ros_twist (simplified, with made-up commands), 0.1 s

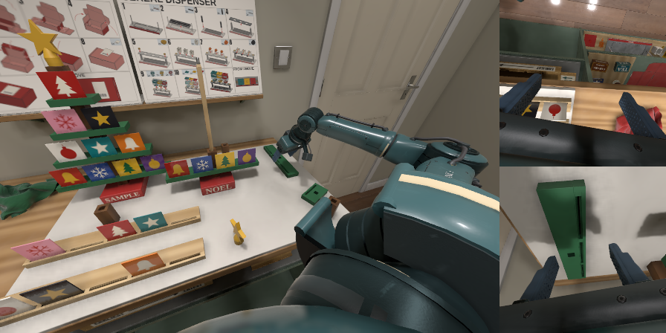R 413 -557 74, 46 -13 -88, 25 97 -1, 72. L 342 314 145, 25 -1 -97, 49 86 12, 110. Base. Head -44 36. Camera 92 -61 440, 58 -56 -59, -69 -72 0

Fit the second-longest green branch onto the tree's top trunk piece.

right_twist: {linear: {x: 0.019, y: -0.061, z: -0.030}, angular: {x: -0.09, y: -0.18, z: -0.52}}
right_gripper: {position: 0.072}
left_twist: {linear: {x: 0.000, y: 0.000, z: 0.000}, angular: {x: 0.00, y: 0.00, z: 0.00}}
left_gripper: {position: 0.110}
cmd_vel: {linear: {x: 0.000, y: 0.000}, angular: {z: 0.00}}
head: {pan: 0.00, tilt: 0.00}
